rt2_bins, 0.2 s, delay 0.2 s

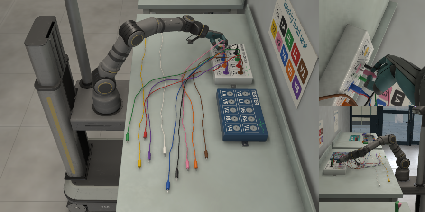R 621 178 928, 55 -68 -48, 79 62 2, 1, tips 15 29 90, 15 48 91, 6 37 53. Base. Camera 333 -1155 1917, -1 69 -72, 100 1 -1

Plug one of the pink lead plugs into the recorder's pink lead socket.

0 128 128 128 128 128 128 255 128 128 128 128 128 128 128 128 128 128 128 128
